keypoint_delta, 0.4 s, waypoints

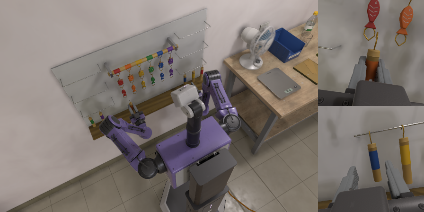R 104 1318 1123, -44 -26 86, 89 0 46, 52. L -297 1251 918, -44 -26 86, 89 0 46, 21. Base. Camera 1445, -7 81 58, 100 9 0

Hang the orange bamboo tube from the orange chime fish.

R506506502500500500500500500 L498498499498502498506502503 B500500500
